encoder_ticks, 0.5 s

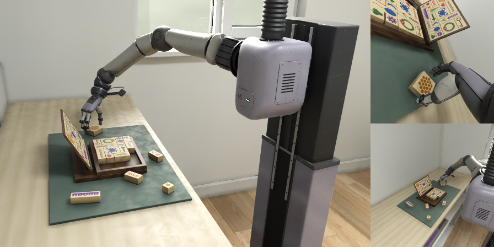R joints 110 61 4 52 21 -52 -106, 458 -510 43, 0 0 -100, 83 56 1, 63, tips 13 1 105, 20 77 106, 6 77 106, -9 34 56. Torso joints 739. Base. Camera 702 812 580, -41 -84 -37, -90 43 3
3299,2744,2092,2641,2282,1459,844,63,13,1,105,20,77,106,6,77,106,-9,34,56,739,0,0,2048

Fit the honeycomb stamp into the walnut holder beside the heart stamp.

3261,2742,2115,2624,2296,1458,833,57,13,4,105,20,73,106,6,73,106,-9,34,56,739,0,0,2048
